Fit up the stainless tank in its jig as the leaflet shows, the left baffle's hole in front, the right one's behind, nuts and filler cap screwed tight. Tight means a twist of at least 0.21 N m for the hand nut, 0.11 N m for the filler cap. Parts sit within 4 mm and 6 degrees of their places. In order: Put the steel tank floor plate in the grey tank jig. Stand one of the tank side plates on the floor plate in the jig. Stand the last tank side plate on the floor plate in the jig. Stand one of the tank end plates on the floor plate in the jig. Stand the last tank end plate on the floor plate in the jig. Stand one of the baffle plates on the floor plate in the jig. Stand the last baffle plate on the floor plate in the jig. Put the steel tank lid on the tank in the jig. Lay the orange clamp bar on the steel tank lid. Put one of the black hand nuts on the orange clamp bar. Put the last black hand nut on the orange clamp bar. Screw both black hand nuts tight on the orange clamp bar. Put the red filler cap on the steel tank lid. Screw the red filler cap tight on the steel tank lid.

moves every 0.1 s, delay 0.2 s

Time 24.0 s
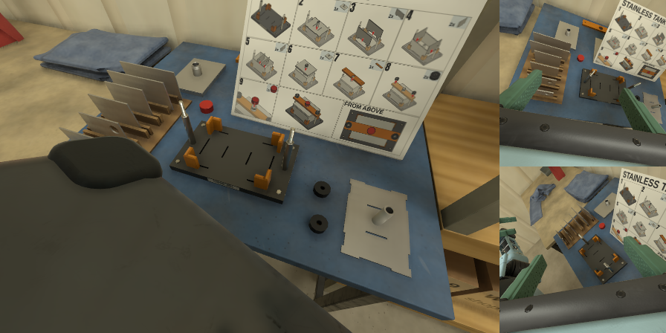C553 R542494310430550551569530566110e600527240 L432512306537560571592488463110e361536278 E539554

hold
R500497500 L500497500e500499507
R499489499e502485495 L499490499e503491517
R499480498e501475492 L499482499e504482522
R499473498501500499500e500470493 L500476499501500500500e505475519
R499477499e499473494 L500477499e503477514
R500482500e499478495 L499482500e502481510
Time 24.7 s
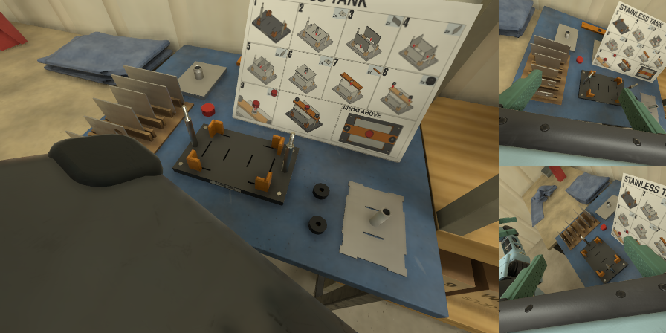C553 R542492310430550551569529566110e601526239 L432511307537559572592487463110e363536285 E539554

R501482501e499479495 L500482500e502480510
R501481501e499477494 L501481501e502478509
R501487501e500481493 L501485501499500500500e501481507
R502496502499500501500e501489494 L501493502e501489504
hold
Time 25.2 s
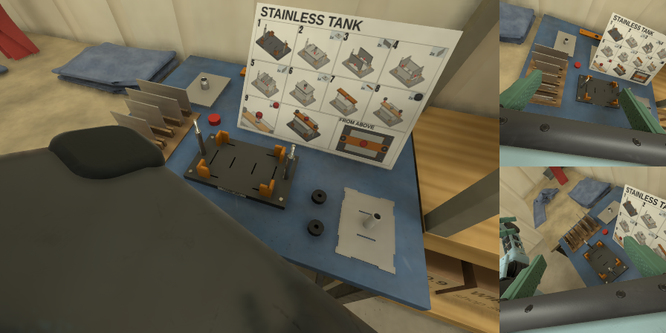C553 R545492313430550551569528567110e603523239 L435512310537559572592488463110e367536294 E539554

R501503502 L501501501
hold
R499498499
hold
B497504500
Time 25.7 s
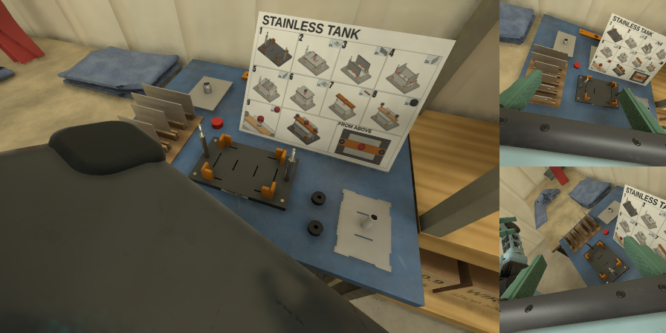C553 R547496316430550550569530566110e604525239 L436515312537559572592487463110e368537297 E539554

B490512500
B482520500
B478525500
B477526500
B480523500
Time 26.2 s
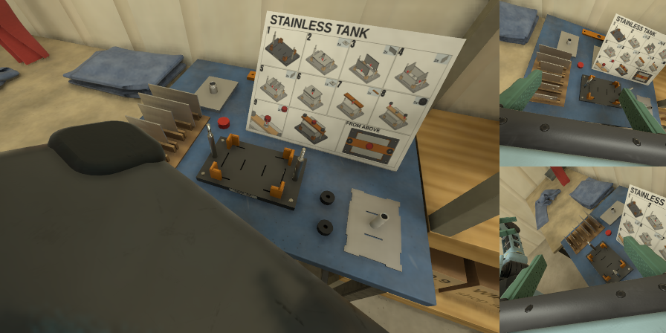C553 R546496315430550550569530566110e605525239 L436515312537559572592488463110e369537297 E539554

B487515500
B495506501
B499504505
B498509513
B495516521
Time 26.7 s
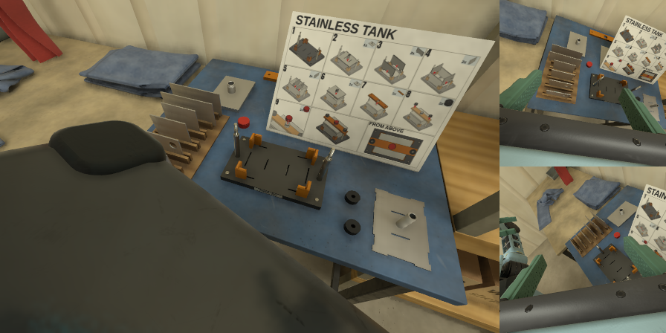C553 R546496315430550551569529566110e605525239 L437515312537559572592487463110e369537297 E539554

B492523529
B490529536
B489532540
L500500500 B488533542
B488533542
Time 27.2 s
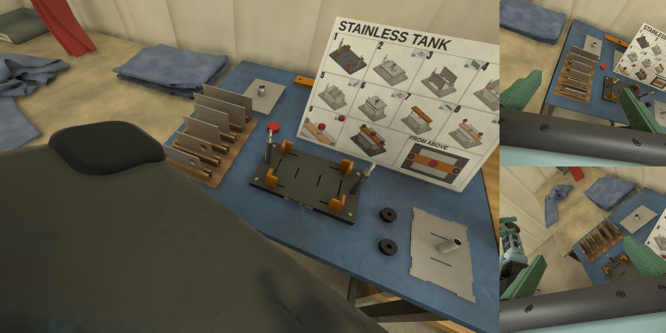C553 R546496315430550550569530566110e606525236 L436515312537559572592487463110e371537298 E539554

B489532540
B490529537
B491525532
B493520525
B496513517
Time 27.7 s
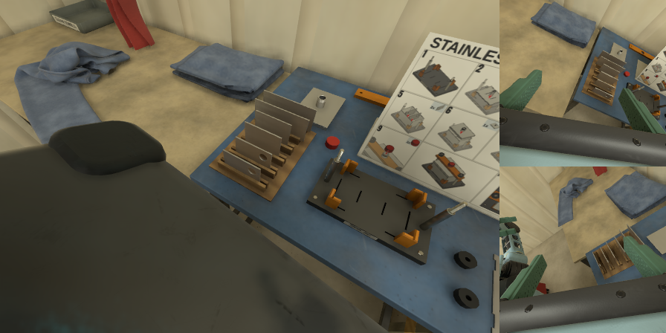C553 R546496315430550550569529566110e606524237 L436515312537559572592487463110e371537297 E539554

B498506508
hold
hold
hold
hold
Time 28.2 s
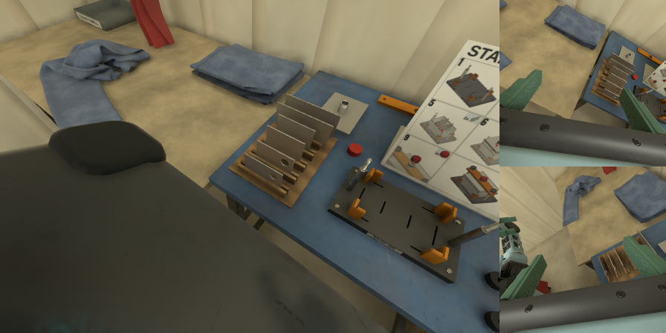C553 R546496315430550550569530566110e604524239 L436515312537559572592487463110e368537297 E539554

hold
E488499
E463497
E429494
E398492
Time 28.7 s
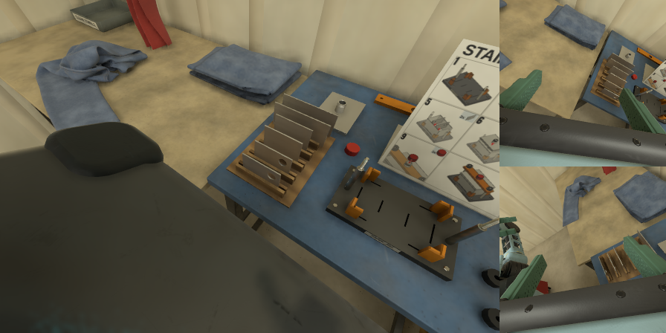C553 R544496316429550549567530568110e604525241 L435515310535559572593487465110e366537293 E537553

E380490
E379490
E396491
E428494
hold
